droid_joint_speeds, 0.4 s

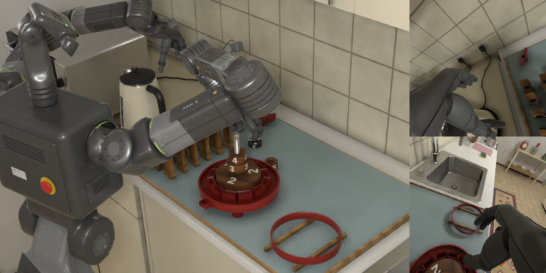R joints 142 53 -127 128 -80 115 -1, 329 -342 276, 26 -11 -96, -39 -92 0, 58, tips 15 10 125, 23 84 125, 6 83 126, -10 40 66, -22 39 59. L joints 102 24 -82 93 67 -89 68, 530 50 288, 0 0 -100, -100 0 0, 96, tips 15 12 123, 21 -106 124, 4 -106 125, -13 -107 122, -28 -104 102. Torso joints 379. Base. Camera -900 -1142 1186, 67 51 -53, 57 -82 -7

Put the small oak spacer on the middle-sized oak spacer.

[0.00, 0.00, 0.00, 0.00, 0.00, 0.00, 0.00, 0.39, 0.000, 0.000, 0.000, 0.000, 0.000, 0.000, 0.000, 0.000, 0.000, 0.000, 0.000, 0.000, 0.000, 0.000, 0.000, 0.00, 0.00, 0.00, 0.00, 0.00, 0.00, 0.00, 0.00, 0.000, 0.000, 0.000, 0.000, 0.000, 0.000, 0.000, 0.000, 0.000, 0.000, 0.000, 0.000, 0.000, 0.000, 0.000, 0.000, -0.013, -0.065, -0.545]
